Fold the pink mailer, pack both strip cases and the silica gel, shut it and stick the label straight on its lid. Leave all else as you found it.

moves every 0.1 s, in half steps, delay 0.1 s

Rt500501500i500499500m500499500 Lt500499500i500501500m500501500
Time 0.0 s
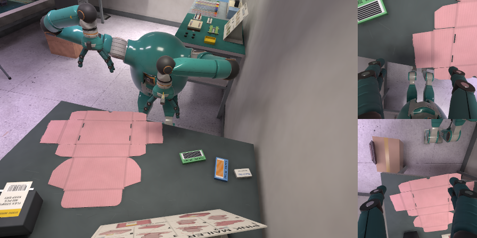C543 R420634470500600499600500496126t500425646i512574647m488574647e362606506 L501657425500600500400500504126t500575645i512426647m488426647e570610453

R500496500t500509500i500491500m500491500 L500496500t500491500i500509500m500509500
R500490500t500512500i500488500m500488500 L500490500t500488500i500512500m500512500
R500490500t500511499i500489499m500489499 L500490500t500489500i500511500m500511500
Rt500508499i500490499m500490499 Lt500492500i500511500m500511500
Rt500506500i500489500m500489500 Lt500494500i500511500m500511500
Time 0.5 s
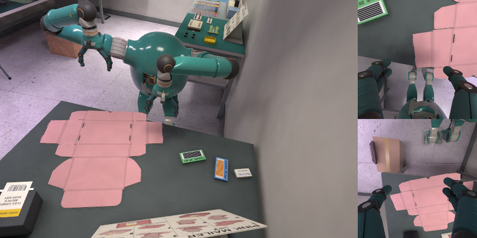C543 R420632470500600499600500496105t500438646i512560647m488560647e362606505 L501656425500600500400500504107t500562646i512439647m488439647e569609453

Rt500506500i500488500m500488500 Lt500494500i500511500m500511500
Rt500506500i500488500m500488500 Lt500494500i500511500m500511500
Rt500507500i500488500m500488500 Lt500493500i500511500m500511500
R500498500t500508500i500488500m500488500 L500498500t500492500i500511500m500511500
R501488502t500509500i500488500m500488500e500500490 L500488500t500492500i500511500m500511500e500500497
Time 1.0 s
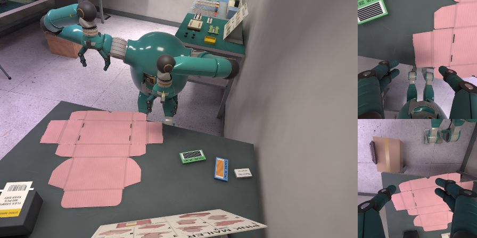C543 R420632470500600499600500496078t500448646i512543647m488543647e363606505 L501656425500600500400500504080t500553646i512456647m488456647e569609453

R501476502t500509500i500488500m500488500e501492487 L498476501t500491500i500512500m500512500e499496496
R498468501t500509500i500488500m500488500e500480490 L498464501t500491500i500512500m500512500e498486497
R498458501498500501500t500509500i500488500m500488500e501470494 L501456502t500491500i500512500m500512500e497474500
R500446500t500511500i500488500m500488500e504464492 L500446500497500500500t500489500i500513500m500513500e497466502
R501444502t500512500i500488500m500488500e505460494 L500446500t500488500i500513500m500513500e495466504
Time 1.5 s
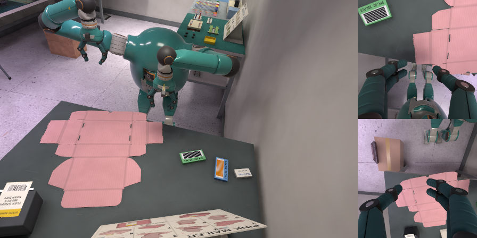C543 R420623470500600498600500496047t500461646i512525647m488525647e363602503 L501647426500600500400500504049t500539646i512473647m488473647e569606452

R501448502t500512500i500495500m500495500e504456502 L500448500t500487499i500506499m500506499e495462504
R500454500t500512500i500495500m500495500e502454506 L500452500t500487499i500506499m500506499e496460505
R500456500500500500500t500513500e502456506 L500454500t500487500e498460507
R500458500t500504499i500495499m500495499e500460507 L500458500t500496499i500505499m500505499e498460507
R500460503497500500500t500511495i500489496m500489496e500462507 L501460502t500489496i500511497m500511497e499462508
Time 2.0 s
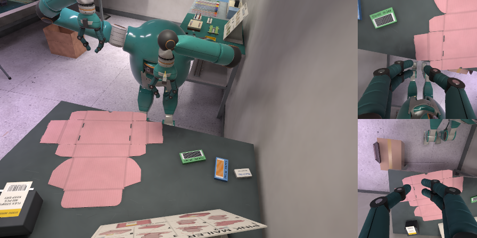C543 R420610470500600498600500496018t500480646i512516647m488516647e364590503 L501633426500600499400500504019t500520646i512484646m488484646e567595454

R500458503t500519491i500484493m500484493e500460507 L501456502498500501500t500481491i500517494m500517494e497460510
R498458501t500500501i500502501m500502501e502458506 L500456500t500500501i500498501m500498501e497458510
R500454500t500500501i500502501m500502501e503452508 L498454501t500498501i500499501m500499501e495454514
R501454502t500492505i500510504m500510504e503452508 L498454501t500508505i500490504m500490504e493450515
R500454503e504452509 L500452500e493448518
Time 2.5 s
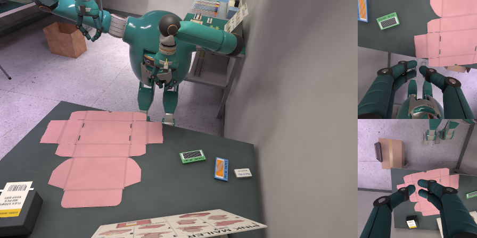C543 R420598471500600497600500496004t500488643i512509645m488509645e364579505 L501621426500600498400500505004t500512643i512491645m488491645e567584456

R500456503e504454512 L501454502499500498500e493452520
R501460502e505458511 L501460502e491454522
R500462500e505460511 L500462500e491456524
R499464498e507462512 L499466498i500499500m500499500e487460527
R499470496e509466513 L499472498501500502500e484464529
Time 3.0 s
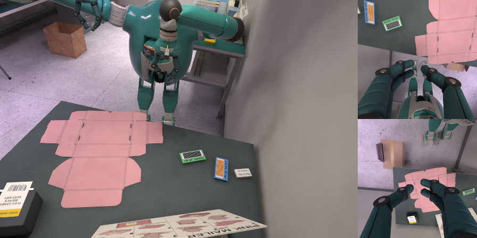C543 R420586471500600497600500496013t500484645i512514646m488514646e366567508 L501609426500600498400500505013t500516646i512486647m488486647e564571462

R499482496503500500500e510470517 L500486497503500500500e481472531
R500496493e507482510 L499502496503500500500e484488519
R500506493503500500500 L499512496503500500500e491504504
hold
hold
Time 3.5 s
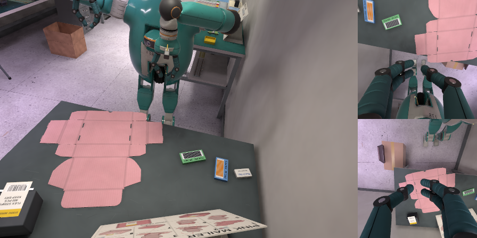C543 R420585470500600501600500496013t500484645i512514646m488514646e368561510 L501609425500600501400500504014t500516646i512485647m488485647e560566468

hold
hold
E507504
E530518
E562538
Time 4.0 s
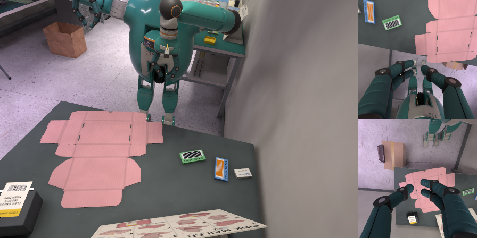C543 R420584470500600500600500496013t500484645i512514646m488514646e368561510 L501608425500600500400500505014t500516646i512485647m488485647e560566467

E592556
E606565
E601561
E575546
hold
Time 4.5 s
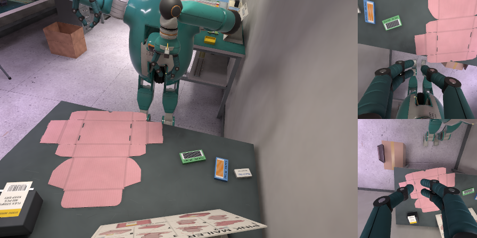C543 R420584470500600500600500496013t500484645i512514646m488514646e368561510 L501608425500600500400500505014t500516646i512485647m488485647e560566467

hold
hold
hold
hold
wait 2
R513532471494498502500e506496494
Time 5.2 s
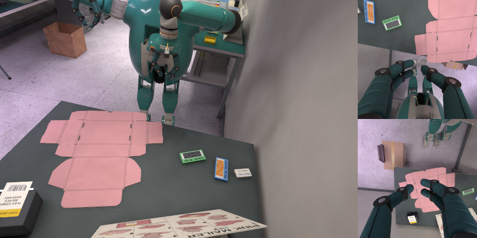C543 R420584470500600500600500496013t500484645i512514646m488514646e368561510 L501608425500600500400500505014t500516646i512485647m488485647e560566467

R527566441490496502500e511496485
R533582428488494505500e515508471
R531580429486494505500e518518463
R531582429488494505500e520528457
R531578431486496505500
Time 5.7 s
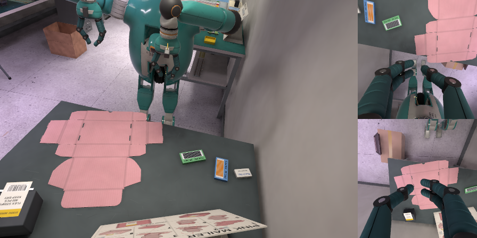C543 R426597458498600493600502499013t500484645i512514647m488514647e371562504 L501607425500600500400500505014t500516646i512485647m488485647e560566467

R531580431486496505500
R531582431486494503500
R531582429486494503500
R531580429486494505500
R531580429486494505500
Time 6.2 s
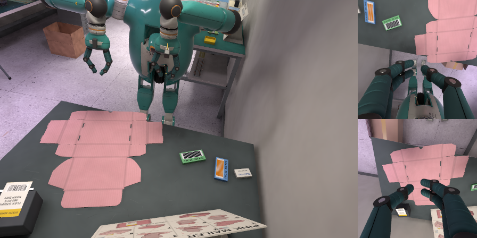C543 R435621437494598481600506503013t500484645i512514647m488514647e378572492 L501608425500600500400500505014t500516646i512485647m488485647e560566467

R533582430486494505500
R531582431488496505500
R531580429488496505500
R531580429486494505500
R529576435486494505500
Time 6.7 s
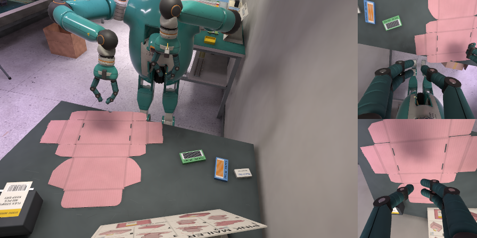C543 R443642418491595471599511507013t500484645i512514647m488514647e389584481 L501607425500600500400500505014t500516646i512485647m488485647e560566468

R518548459
R505516486
hold
R500500500
hold
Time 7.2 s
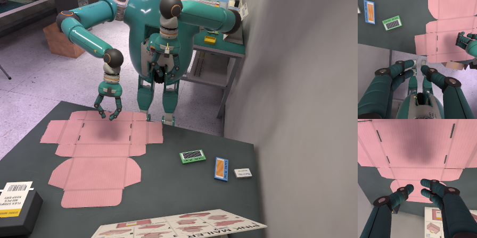C543 R447653409490593465599514509013t500484645i512514647m488514647e396590477 L501607425500600500400500505014t500516646i512485647m488485647e560566468

L500502500
L498506502502500506500
L494512506505500512500e518498503
L492518510507500518500e528492507
L491520514511498526500e536494508
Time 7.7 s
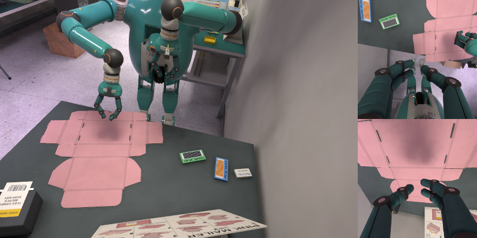C543 R447653409490593465599514509013t500484645i512514647m488514647e396591477 L500609426496600502400496505014t500516646i512485647m488485647e562566468

L491522518513494531500e546498510
L489524523516490535500e555498516
L489524525520484541500e559498519
L491518522522478547500e565496525
L497514518524468549500e569498529
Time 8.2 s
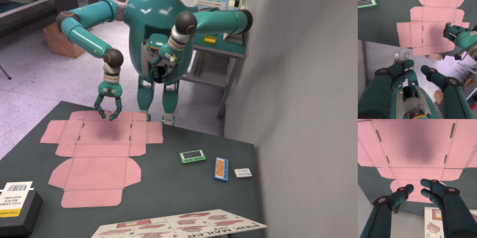C543 R447653408490593465599514509013t500484645i512514647m488514647e396591477 L497615432467593513406467495014t500516646i512485647m488485647e574565471

L504510508526460549500e572500533
L512504495526450549500e570502537
L523504481526442547500e570502543
L541506468526436543500e566502545
L556516459528430537500e562504545
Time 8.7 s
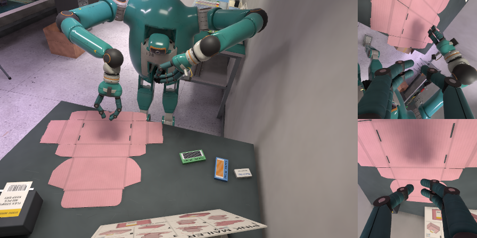C543 R447652408490593465599514509013t500484645i512514647m488514647e396590477 L497616432425566508439437451014t500516646i512485647m488485647e592564480

L570522453527428531500e558504547
L582528454527430525500e552504548
L588534460525434519500e546504546
L589540470523440515500e538504540
L581542478520448509500e530502535
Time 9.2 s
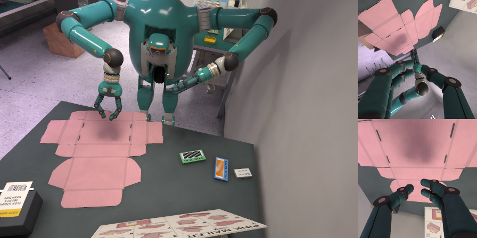C543 R447653408490593465599514509013t500484645i512514647m488514647e396591477 L517622420417547469501445416014t500516646i512485647m488485647e607566492

L569538487518458505500e523502529
L552528494514468503500e517502521
L534520498508480502500e511500514
L516510499e504498506
R500496500498500500500 L504500498500498500500e500498502
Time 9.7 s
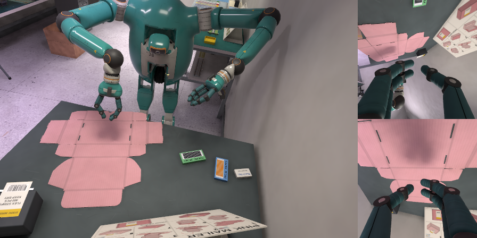C543 R447653409490593465599514509013t500484645i512514647m488514647e396591477 L534632416430549448534459415014t500516646i512485647m488485647e613566499

Le498500498
R500500500 L498498500
hold
L498500498
L496498494500498500500
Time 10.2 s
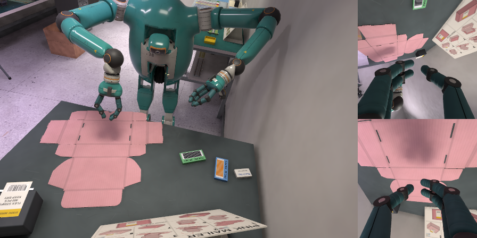C543 R447653409490593465599514509013t500484645i512514647m488514647e396591477 L534632416430549448534459416014t500516646i512485647m488485647e613566499

L489498486498496500500
L483498479496492500500
L479500471496488500500
L472500465496484502500
L468500461496480502500
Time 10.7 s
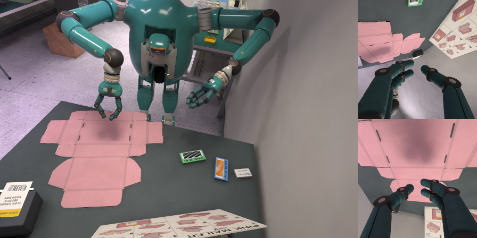C543 R447653409490593464599514509013t500484645i512514647m488514647e396591477 L531631411433548443539457418014t500516646i512485647m488485647e611568496

L466502461498478504500
L466504461498474506500
L466508461500470506500e480554467
L468512465504468506500e478562467
L475516471508466508500e479566469
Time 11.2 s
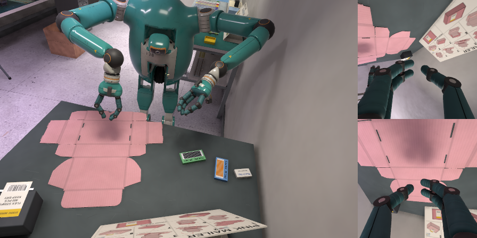C543 R447653409490593464599514509013t500484645i512514647m488514647e396591477 L522632401446545429557458430014t500516646i512485647m488485647e606578487

L485522477512462509500e477570471
L495522484516458509500e477574477
L510520492520458507500e479572485
L526524499522456505500e480570491
L538524504524456503500e482568495
